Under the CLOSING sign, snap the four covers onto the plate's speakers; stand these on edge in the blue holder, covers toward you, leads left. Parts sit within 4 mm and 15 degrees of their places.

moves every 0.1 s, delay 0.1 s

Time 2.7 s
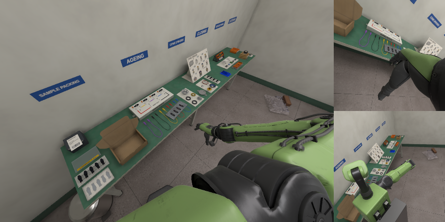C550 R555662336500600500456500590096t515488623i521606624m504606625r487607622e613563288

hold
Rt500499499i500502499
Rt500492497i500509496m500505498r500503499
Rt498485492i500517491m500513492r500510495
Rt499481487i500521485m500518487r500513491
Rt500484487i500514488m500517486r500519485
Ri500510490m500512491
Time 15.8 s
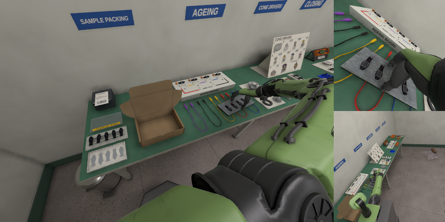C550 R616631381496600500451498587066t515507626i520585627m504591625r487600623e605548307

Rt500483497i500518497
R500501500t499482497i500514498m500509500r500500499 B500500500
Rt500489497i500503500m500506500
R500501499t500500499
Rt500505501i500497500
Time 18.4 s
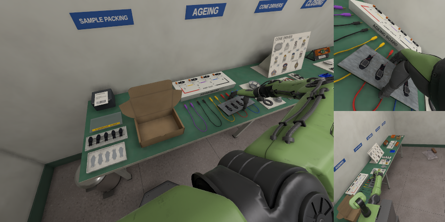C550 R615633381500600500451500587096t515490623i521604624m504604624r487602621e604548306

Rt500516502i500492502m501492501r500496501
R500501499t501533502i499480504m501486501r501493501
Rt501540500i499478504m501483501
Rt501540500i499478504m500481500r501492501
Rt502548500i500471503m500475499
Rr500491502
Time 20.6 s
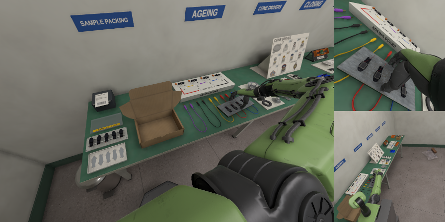C550 R615633382500600499451500587075t515503625i521595624m504592625r487593622e604547306

Rt500499500
Ri500498501
R499498500
R499495500
R500490499e500491500
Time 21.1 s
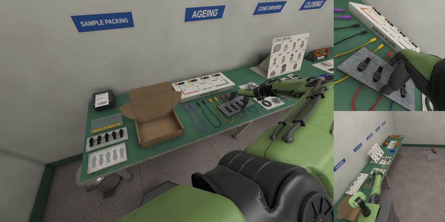C550 R615633382500600499451500587078t515500624i521593625m504593625r487594622e604548306

R500486499e500487500
R500482500e500482500
R499479500e500480501
R499475499e499478501
R499472499e499477501
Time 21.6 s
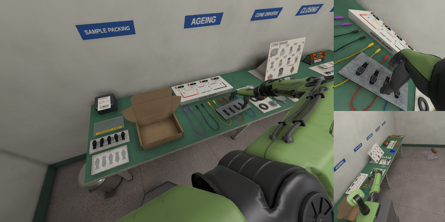C550 R615633382500600499451500587078t515500624i521593626m504593625r487594622e604549307

R500473499e499477501
R499475499e499477501
R499477499e500478500
R499476499e500478501
R499476498e500478500
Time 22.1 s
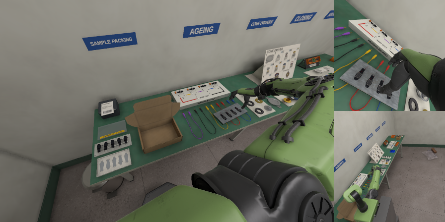C550 R615632382499600499451500587078t515500624i521593626m504593625r487594622e604548307

R499476498e500478500
R499477498e500478500
R499477499e500478500
R499476499e500478500
R499476499e500478501
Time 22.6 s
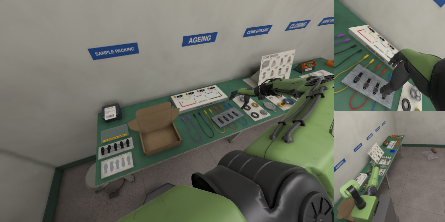C550 R615632382499600499451500587078t515500624i521593626m504593625r487594622e604548307

R499476498e500478500
R499477498e500478500
R500477498e500478500
R499476499e500477501
R499476499e500478501
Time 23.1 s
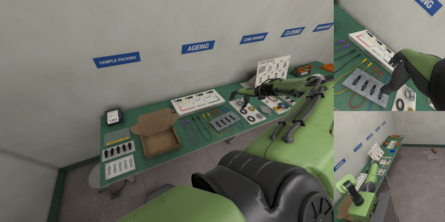C550 R616632382499600499451500587078t515500624i521593626m504593625r487594622e604548307

R499476499e500478501
R499477499e500478500
R499477498e500478500
R499476498e500478501
R499476499e500478501
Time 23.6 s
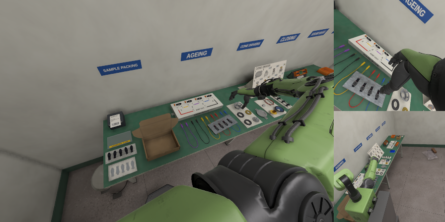C550 R615632382499600499451500587078t515500624i521593626m504593625r487594622e604548307

R499477499e500478500
R499480499e500478500
R499483499e501480499
R500488499e500486500
R500493499e500494500
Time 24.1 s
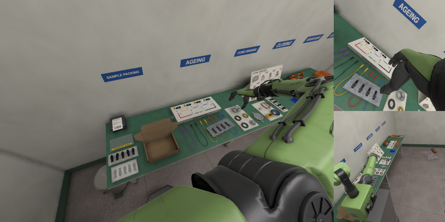C550 R615633382500600499451500587078t515500624i521593626m504593625r487594622e604548307

hold
R500499501
hold
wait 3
Rt500498500i499502500m500493499r500498500
Rt500494500i497506500m500477491r500479496
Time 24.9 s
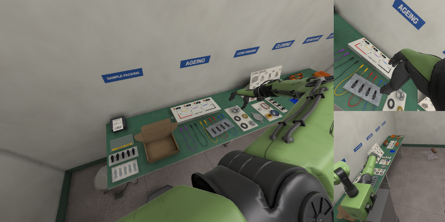C550 R615633382500600499451500587078t515500624i521593626m504593625r487594622e604547306

Rt500491499i495510499m501458471r501458480
Rt500490498i495509498m502461457r503453457
Rt500493499m502478466r503471456
Rr502490468
Rm500498493
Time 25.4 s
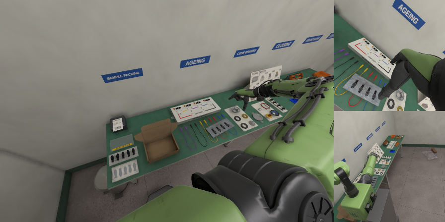C550 R615633382500600500451500587071t515488623i515603625m506544581r490541576e604547306

Rm500500495r500500494
Rm500500496
hold
R501502499500502500500t500512502i500492501
R503507498501505501500t500516501i500488501
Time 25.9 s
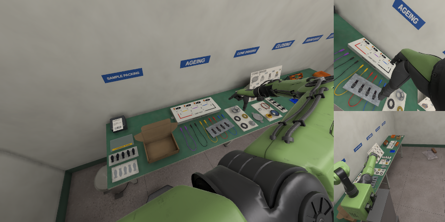C550 R615633382500600500451500587070t515488623i515602625m506543575r490540566e604547306

R506514495501510501500t500514498
R509520493502514502500t500510493i500496498
R510525490502517502500t501511486i500493489
R510526489502518502500t501510486i500489484
R509525488502518503500t501511489i501490484
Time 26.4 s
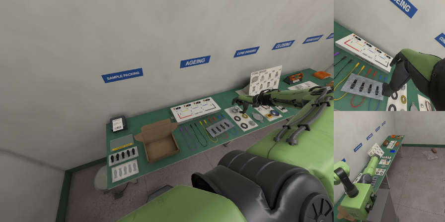C550 R619643378497600503473497596037t516512614i515584620m506543574r490540566e607552302

R507524488503518503500t501512495i501491492
R506524487503518502500t501508498i502490497
R505523486502518502500t501503499i501494499
R504523484502518502500i500496500
R503522484502518502500t500499500
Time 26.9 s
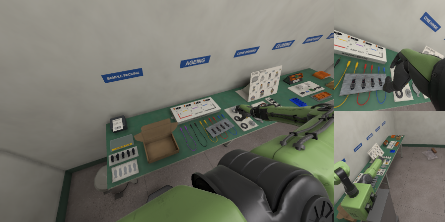C550 R623656371494599508507492599018t517524606i517570607m506543574r490540566e611560293

R502521483502518503500t500501500i500499500
R501521482502518503500t500502499i501496498m500500499r500500499
R500520481501518502500t500502500i500499500m501500500
R498519480501518502500
R497519480502518502500t500500501
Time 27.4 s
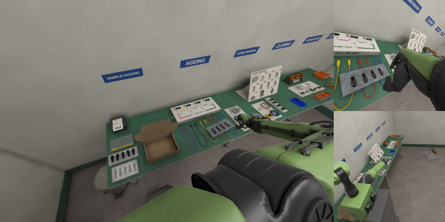C550 R624668362493599514541490591015t517525606i517567607m506543574r490540566e613568284

R496518479502518502500i500501500m499500500r500500501
R495517478501518502500
R494516477501518503500
R492516476501518503500
R491515475501519502500
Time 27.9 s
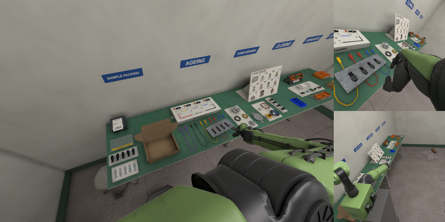C550 R621677350494598519570491571015t517525607i517569608m506543574r490540566e613578274

R490513475501518501500
R488512474501518501500
R487511473501518502500
R485511472500518502500
R484510472500518501500
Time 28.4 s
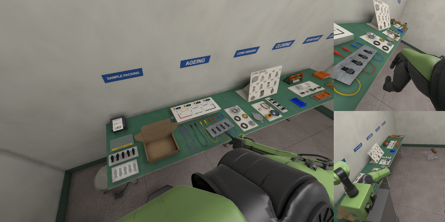C550 R616684336498598522590492543016t517525607i517569608m506543574r490540566e611587265

R483508471500518501500
R482506471500518501500
R480505470499519500500
R478504470499518500500
R477502470499518500500
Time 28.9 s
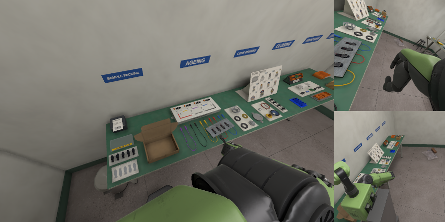C550 R606687321504598521599494509016t517525607i517569608m506543574r490540566e606596256

R479500473499516500500
R483500478499513500500
R489500485499509500500
R495500493
hold
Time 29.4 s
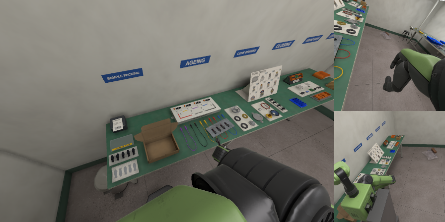C550 R598687309509598518599494485016t517525607i517569608m506543574r490540566e600604250

hold
hold
B500500497
R499500500 B500500492
B500500485
R500500500 B500500478
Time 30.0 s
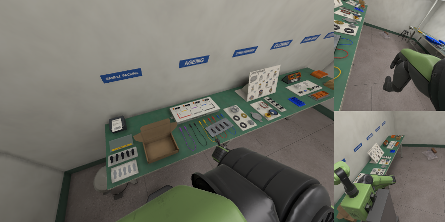C550 R598687309509598518599494486016t517525607i517569608m506543574r490540566e600604250

B500500472
B500500467
R500500499 B500500461
B500500455
B500500450
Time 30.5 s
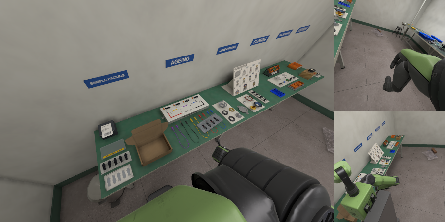C550 R598687309509598518599494486016t517525607i517569608m506543574r490540566e599604251

B500500445
B500500440
B500500436
R501500499 B500500432
B500500428
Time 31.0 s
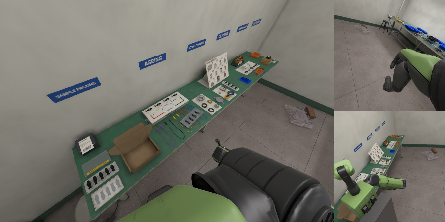C550 R598687309509598518599494486016t517525607i517569608m506543574r490540566e599604252

B500500425
B500500422
B500500420
B500500417
B500500416
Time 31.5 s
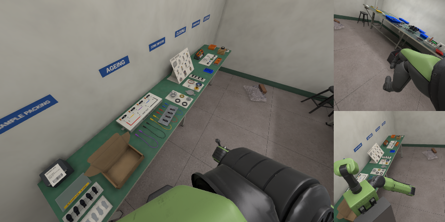C550 R598688308509598518599494486016t517525607i517569608m506543574r490540566e599604252

B500500415
B500500415
B500500414
B500500414
B500500415
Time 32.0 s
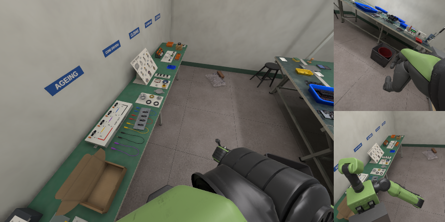C550 R598688308509598518599494486016t517525607i517569608m506543574r490540566e599604252

B500500418
B500500419
B500500422
B500500424
B500500427
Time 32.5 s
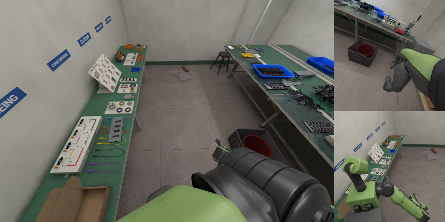C550 R598688308509598518599494486016t517525607i517569608m506543574r490540566e599604252

B500500431
B500500435
B500500440
B500500444
R499499501 B500500449
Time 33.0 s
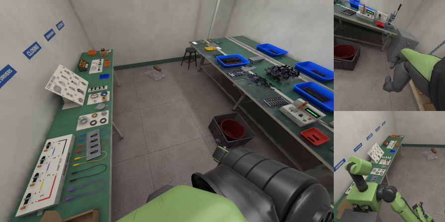C550 R598687308509598518599494486016t517525607i517569608m506543574r490540566e599604251

B500500455
B500500460
B500500465
B500500471
B500500478
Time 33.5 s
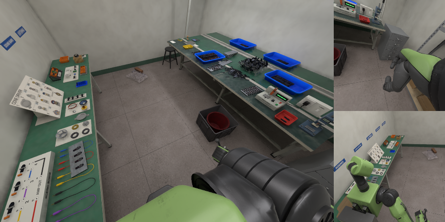C550 R598687309509598518599494486016t517525607i517569608m506543574r490540566e600604250

B500500485
R499500501 B500500491
B501500496
B506500499
B516500500
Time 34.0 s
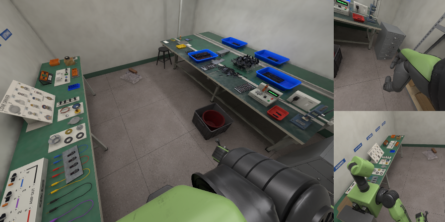C550 R598687309509598518599494486016t517525607i517569608m506543574r490540566e600604250

B527500501
B537500501
B546500500
B553500500
B559500500
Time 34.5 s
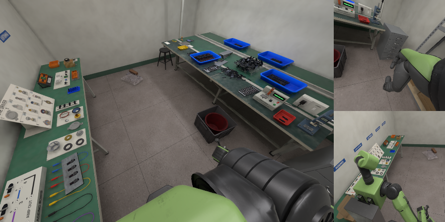C550 R598687309509598518599494486016t517525607i517569608m506543574r490540566e601604247

B563500500
B566500500
B567500500
B567500500
B565500500
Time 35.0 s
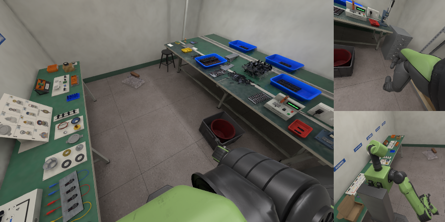C550 R598687309509598518599494486016t517525607i517569608m506543574r490540566e601604246

B559500500
B553500499
B546500499
B538500500
B528500500
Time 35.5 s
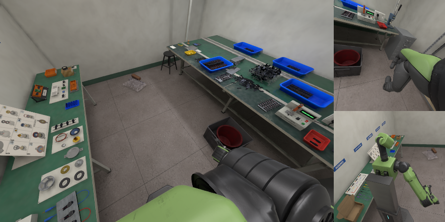C550 R598687309509598518599494486016t517525607i517569608m506543574r490540566e601604247

B517500500
hold
B501500503
B500500507
B500500512
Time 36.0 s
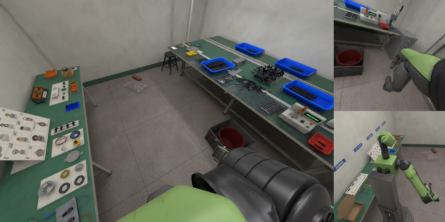C550 R598687309509598518599494486016t517525607i517569608m506543574r490540566e599604250

B500500516
B500500521
B500500525
B500500530
B500500534
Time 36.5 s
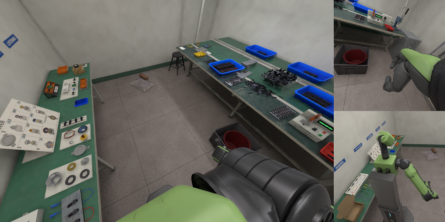C550 R598687309509598518599494486016t517525607i517569608m506543574r490540566e600604248

R499500501 B500500538
B500500543
B500500547
B500500551
B500500554
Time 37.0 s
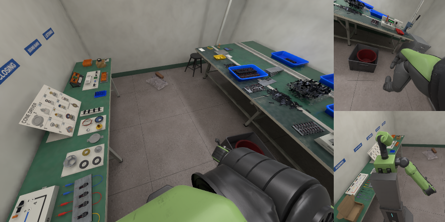C550 R598687309509598518599494486016t517525607i517569608m506543574r490540566e600604248

B500500558
B500500561
R499499501 B500500564
B500500567
B500500571
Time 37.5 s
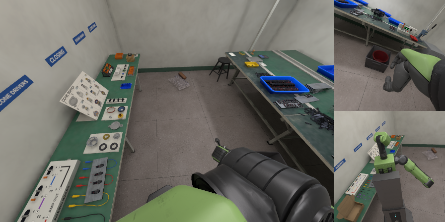C550 R597687309509598518599494486016t517525607i517569608m506543574r490540566e600604247

B500500574
B500500576
B500500578
B500500579
B500500581
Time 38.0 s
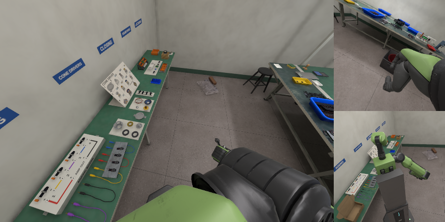C550 R597687309509598518599494486016t517525607i517569608m506543574r490540566e600604247

B500500583
B500500585
B500500586
B500500587
B500500588
